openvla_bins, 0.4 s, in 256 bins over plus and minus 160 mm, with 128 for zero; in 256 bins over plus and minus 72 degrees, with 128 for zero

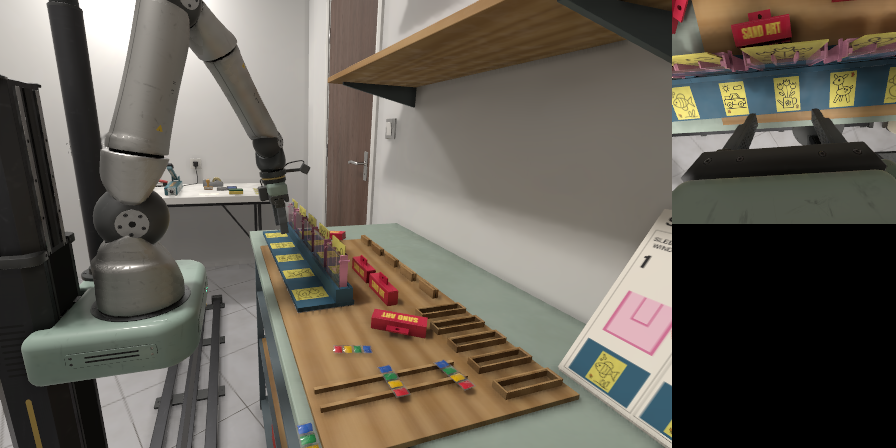R -151 2 938, 11 95 30, 32 25 -91, 78. Base. Camera 364, 3 -97 -26

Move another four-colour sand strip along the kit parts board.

145 157 48 125 125 138 181 128 128 128
